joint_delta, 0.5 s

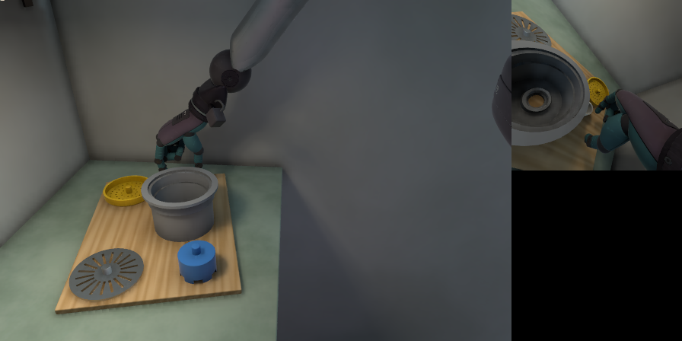R joints 31 73 24 79 -51 0 -3, 665 -99 883, 4 -13 -99, 93 38 -1, 29, tips 15 17 125, 15 77 126, 6 43 75, -10 40 66, -21 39 59. Torso joints 854. Base. Camera 308 493 1262, 27 -83 -49, -95 -31 0

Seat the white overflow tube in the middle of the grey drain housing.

R654653807428410711180499t500500500i500499499m500500500r500501500l499500500 B500500500
